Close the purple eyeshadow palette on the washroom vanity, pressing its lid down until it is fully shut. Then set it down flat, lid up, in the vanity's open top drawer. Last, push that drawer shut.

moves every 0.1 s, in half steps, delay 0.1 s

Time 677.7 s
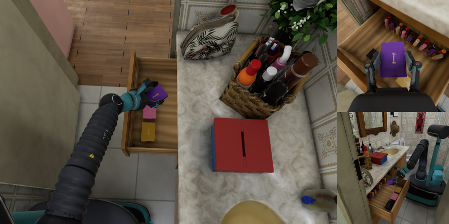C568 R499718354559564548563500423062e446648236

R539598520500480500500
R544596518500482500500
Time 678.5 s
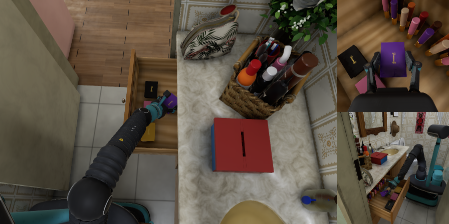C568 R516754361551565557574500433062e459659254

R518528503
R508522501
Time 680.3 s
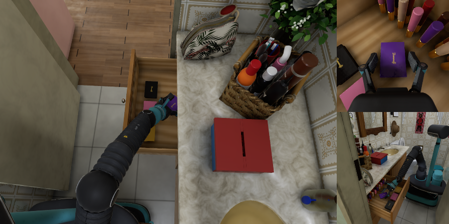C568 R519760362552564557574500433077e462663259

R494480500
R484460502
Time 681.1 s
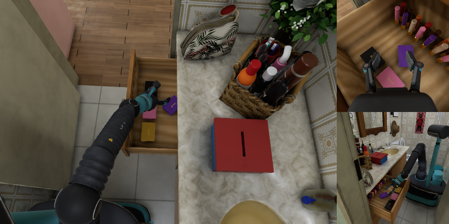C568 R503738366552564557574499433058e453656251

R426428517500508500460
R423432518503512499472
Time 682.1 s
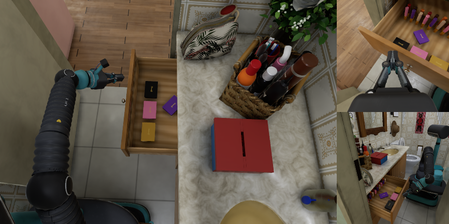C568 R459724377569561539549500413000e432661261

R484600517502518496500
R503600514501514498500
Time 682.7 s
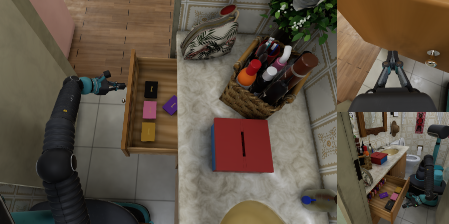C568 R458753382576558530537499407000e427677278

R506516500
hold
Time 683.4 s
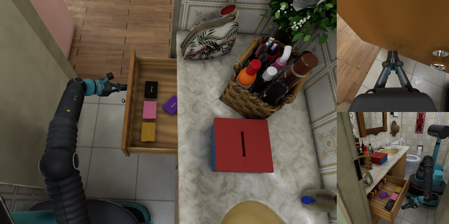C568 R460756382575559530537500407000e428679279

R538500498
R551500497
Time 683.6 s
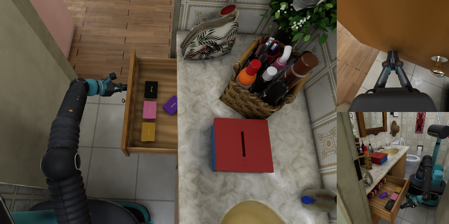C568 R463756382575559530537500407000e430678279

R566500497
R582500495
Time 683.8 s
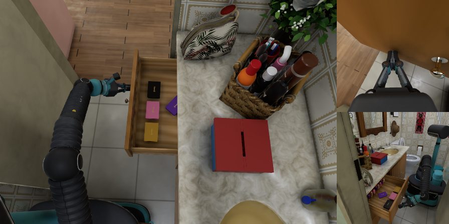C568 R468756382575559530538500407000e432678279

R593500495
R596498494
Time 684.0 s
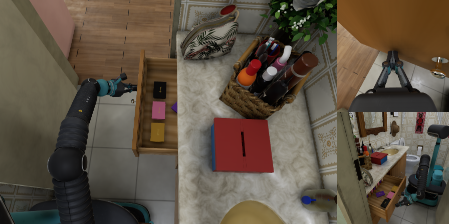C568 R476756382575559530538500407000e436677279

R596498494
R596498494
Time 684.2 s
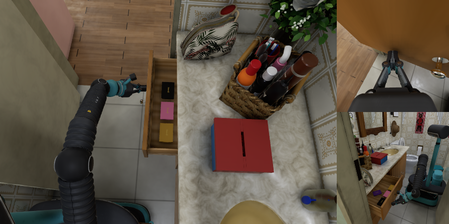C568 R486756381575559530538500407000e441677278

R597498495
R595498496
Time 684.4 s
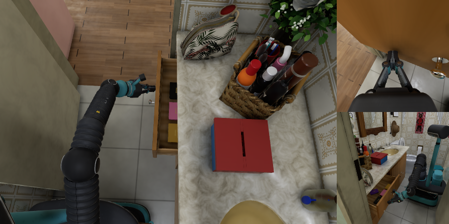C568 R497756381575559530538500407000e446677278

R593498495
R584500496
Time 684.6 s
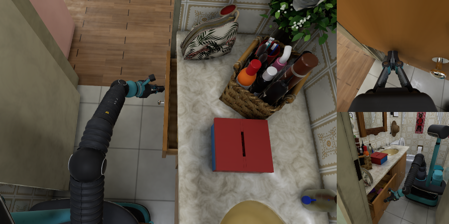C568 R507756381575559530538500407000e451678278

R571500495
R554500496
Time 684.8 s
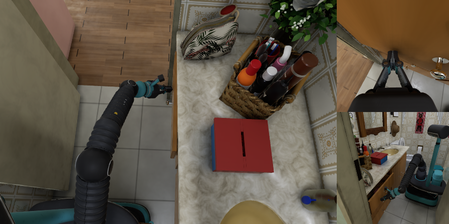C568 R516756380575559530537500407000e455679278

R538498498
R522498498
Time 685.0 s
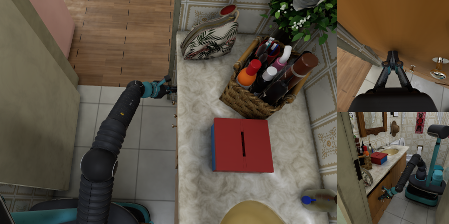C568 R522756380575559530538500407000e458679278

R513498499
R511498500
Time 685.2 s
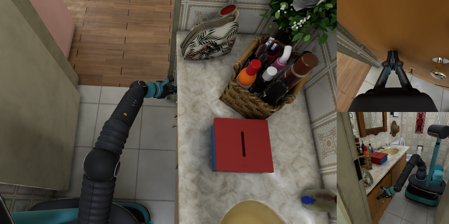C568 R525756380575559530537500407000e459680278

R509498499
hold
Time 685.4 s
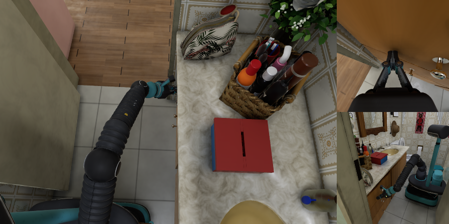C568 R526756380575559530537500407000e460680278

hold
R491496496
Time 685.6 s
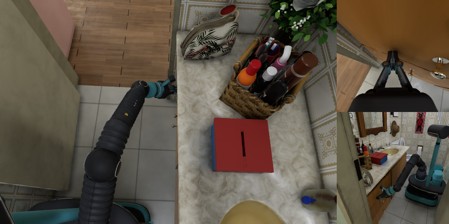C568 R526756380575559530537500407000e460680278

R476490495500500500540
R453482494500500500540
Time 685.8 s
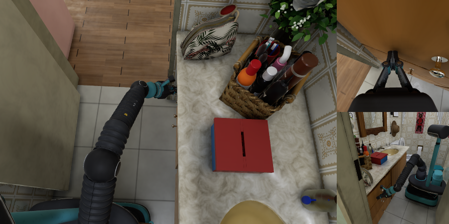C568 R524756379575559530537500407000e460679278

R437474491500500500540
R429470488500500500540
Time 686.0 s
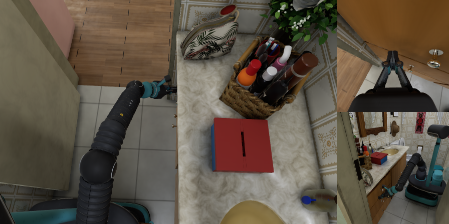C568 R519753378575559530537500407000e457677277

R435470489500500500540
R451476493500500500540
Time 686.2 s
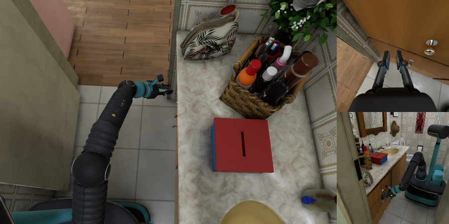C568 R513751377575559530537500407016e453674275

R467484495499500502540
R484492496499502502540
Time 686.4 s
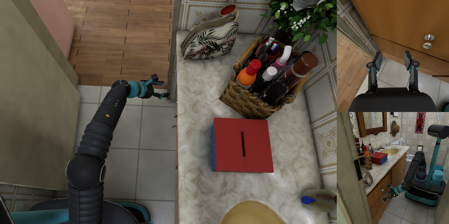C568 R507748376575558530538500407061e451672273

R494498498500500500527
R500500500
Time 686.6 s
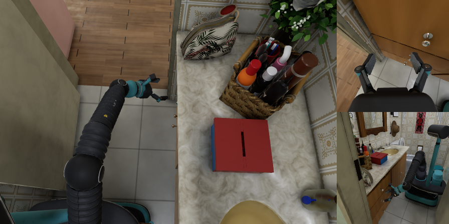C568 R505747376575559530537500407095e450671272

hold
hold
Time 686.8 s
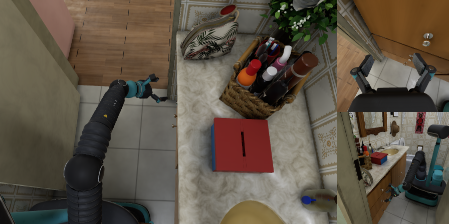C568 R505747376575559530538500407096e450671272

R500500500
hold
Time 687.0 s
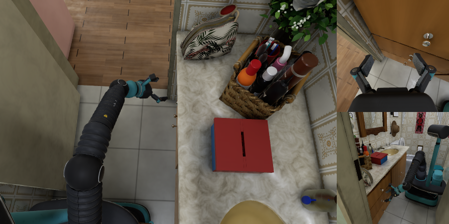C568 R505747376575559530538500407096e450671272

hold
hold
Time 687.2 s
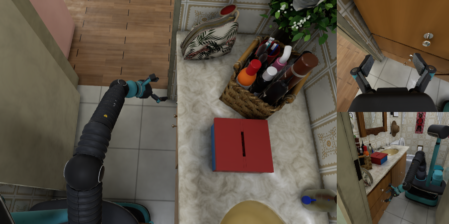C568 R505747376575559530538500407096e450671272

hold
hold
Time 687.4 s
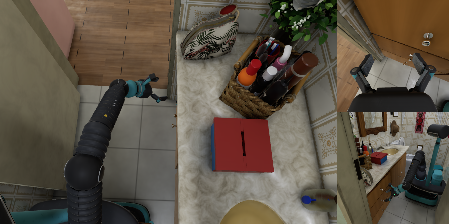C568 R505747376575559530538500407096e450671272

done
